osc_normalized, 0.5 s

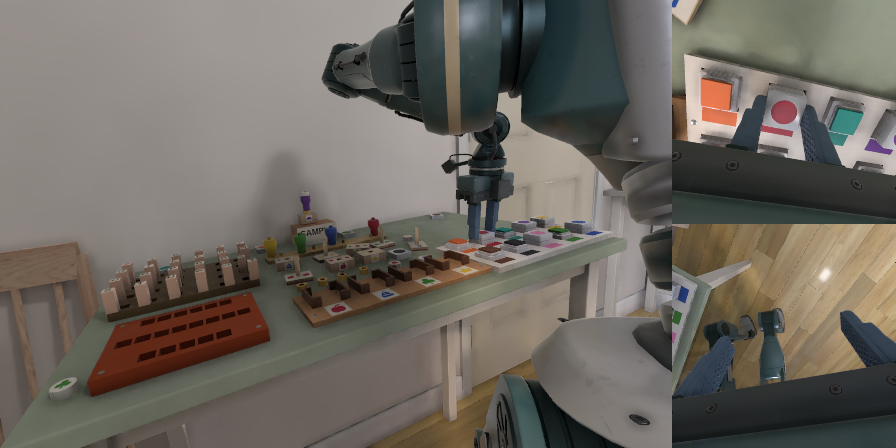R 383 -271 235, 0 0 -100, 0 -100 0, 110. L 350 170 34, 7 6 -100, 71 -70 0, 36. Base. Camera -361 210 211, 91 37 -20, 36 -93 -10

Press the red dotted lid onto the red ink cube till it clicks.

[0.000, 0.000, 0.000, 0.000, 0.000, 0.000, -1.00, 0.003, -0.001, 0.040, 0.005, -0.002, -0.001, 0.15, 0.000, 0.000, 0.000]
